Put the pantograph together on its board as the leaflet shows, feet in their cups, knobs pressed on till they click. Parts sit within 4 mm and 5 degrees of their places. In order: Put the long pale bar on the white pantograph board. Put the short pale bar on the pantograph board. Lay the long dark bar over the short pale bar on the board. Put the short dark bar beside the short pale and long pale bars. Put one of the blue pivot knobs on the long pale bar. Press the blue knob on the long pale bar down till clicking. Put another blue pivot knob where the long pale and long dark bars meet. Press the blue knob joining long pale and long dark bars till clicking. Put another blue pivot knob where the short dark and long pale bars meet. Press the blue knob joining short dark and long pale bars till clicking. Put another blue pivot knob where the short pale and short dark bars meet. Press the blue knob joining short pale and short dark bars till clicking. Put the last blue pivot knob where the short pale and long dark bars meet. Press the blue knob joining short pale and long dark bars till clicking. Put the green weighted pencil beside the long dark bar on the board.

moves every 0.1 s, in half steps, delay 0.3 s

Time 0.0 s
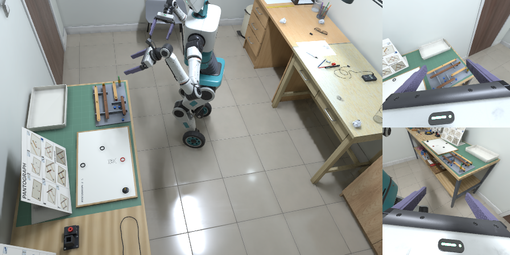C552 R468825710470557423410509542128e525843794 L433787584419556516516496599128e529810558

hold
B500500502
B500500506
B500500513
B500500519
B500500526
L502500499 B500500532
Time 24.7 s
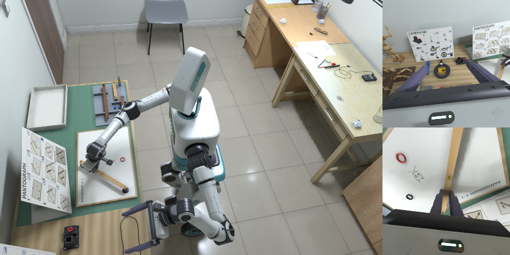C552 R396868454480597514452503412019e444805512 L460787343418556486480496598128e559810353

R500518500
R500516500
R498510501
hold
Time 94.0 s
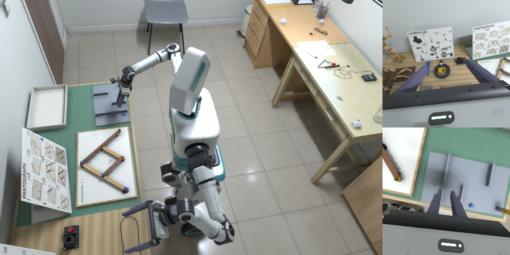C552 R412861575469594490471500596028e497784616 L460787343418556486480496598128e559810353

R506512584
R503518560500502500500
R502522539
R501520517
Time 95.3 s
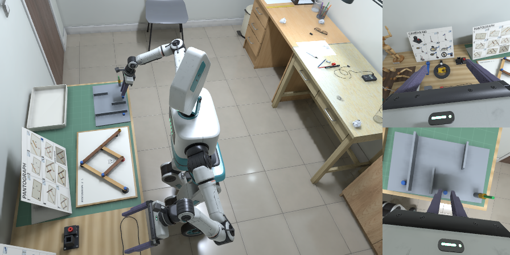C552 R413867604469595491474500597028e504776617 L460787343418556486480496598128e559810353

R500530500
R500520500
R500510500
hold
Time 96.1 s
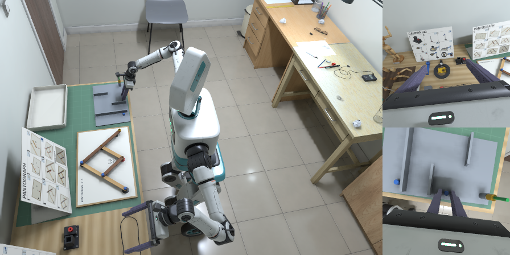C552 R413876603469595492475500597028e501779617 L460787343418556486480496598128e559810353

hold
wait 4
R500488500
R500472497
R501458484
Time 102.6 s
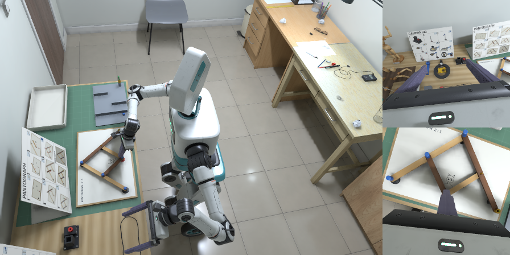C552 R428865477471595488463500593000e445818558 L460787343418556486480496598128e559810353

R501538502
R501544502
R502546503
hold
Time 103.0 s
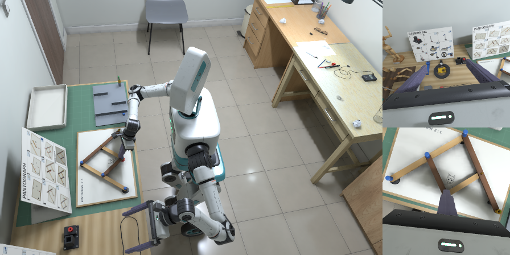C552 R428866477469594487463500593000e446819559 L460787343418556486480496598128e559810353

hold
R502534503
R502520503
R501498504
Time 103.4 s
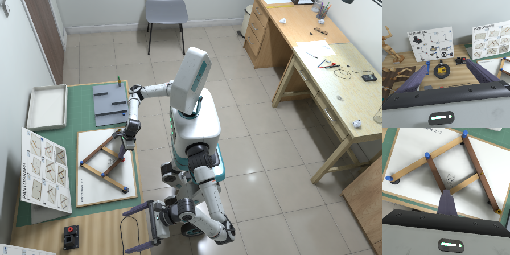C552 R428866477469594487463500593000e446819559 L460787343418556486480496598128e559810353

R500476507502502499500
R498462517500510500500
R496466531500518500528e492470516
R493478548500526500500e493458533
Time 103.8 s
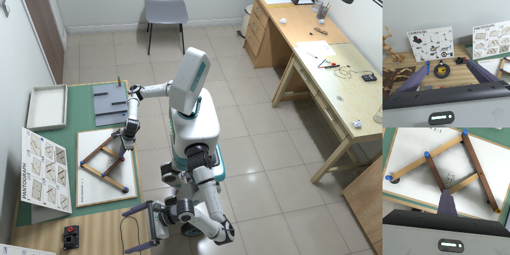C552 R428865477471595488463500593000e445818558 L460787343419556486480496598128e559810353

R493486560500532500500e499460541
R492492566500536500500e504464545
R492498569502538499500e508472547
R490502570500538500500e515486544
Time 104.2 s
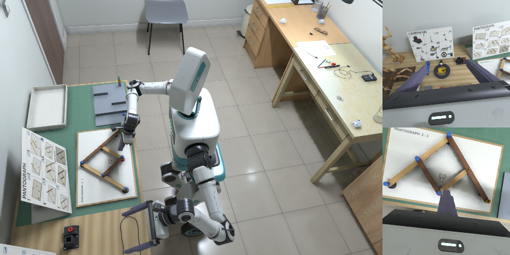C552 R427859485469595493478500598000e444812562 L460787343418556486480496598128e559810353

R493504570500538500500e517484545
R493504570502538499500e514476542
R493504570502538499500e517482539
R493504570500538500500
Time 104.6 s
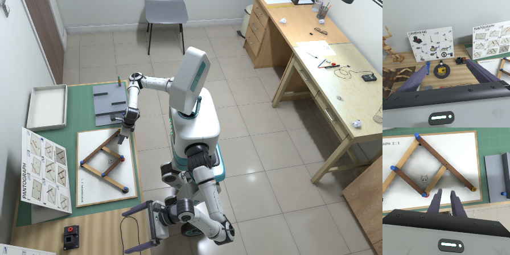C552 R426858500468595502506500600028e446807572 L460787343418556486480496598128e559810353

R493504570501538502500
R495504569501538502500
R494504568500536500500
R492504569502536499500
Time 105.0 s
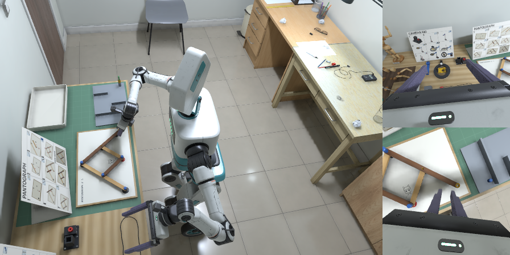C552 R424859516470595511535500594028e450803582 L460787343418556486480496598128e559810353

R495506569502538499500
R495506569500538500500
R495504569500538500500
R495504569501538502500
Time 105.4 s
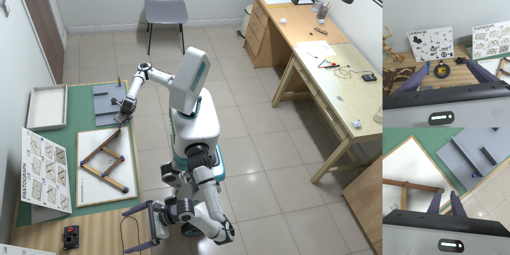C552 R422860531474595519559500581028e456803590 L460787343418556486480496598128e559810353

R496504568501538502500
R496506568500538500500
R495508566500538500500
R496510561502534499500
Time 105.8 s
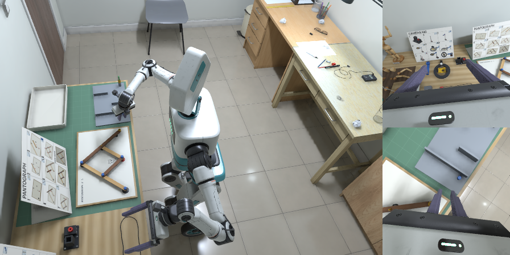C552 R421861546480595526580500560028e463801597 L460787343418556486480496598128e559810353

R496512554502530499500
R497516542501524502500
R497520530501516502500
R499520516500508500500
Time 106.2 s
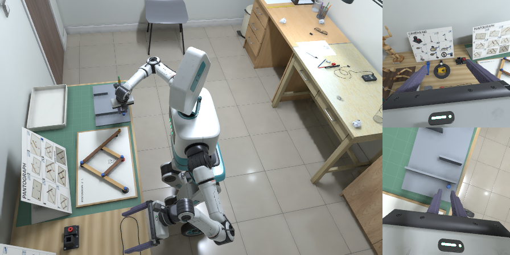C552 R420863560489595530593499537028e469800602 L460787343418556486480496598128e559810353

R499516506e501496502
hold
hold
hold
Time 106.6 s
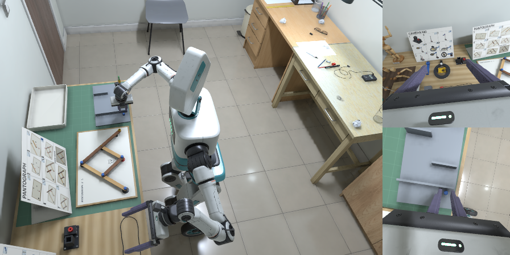C552 R420867565492595531596500526028e471800604 L460787343418556486480496598128e559810353

R500512497
R502524496
R502532499
R500534500
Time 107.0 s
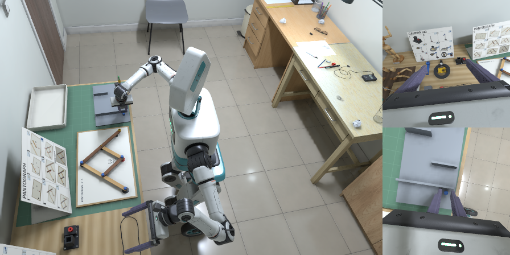C552 R420867565492595531596500526028e471799604 L460787343418556486480496598128e559810353

R500530500
R499522498
hold
R502504499
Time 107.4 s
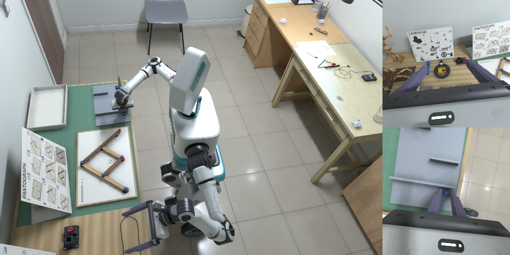C552 R420874565492595531596500527028e471801604 L460787343418556486480496598128e559810353

hold
R500500500500498500472
hold
hold
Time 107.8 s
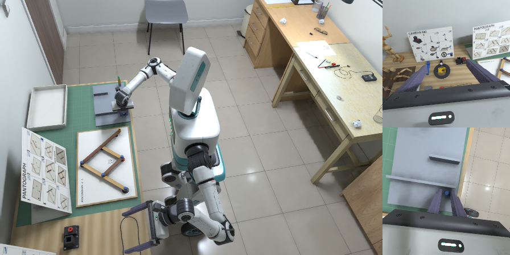C552 R420877565492595531596500527028e471802603 L460787343418556486480496598128e559810353

hold
hold
hold
hold
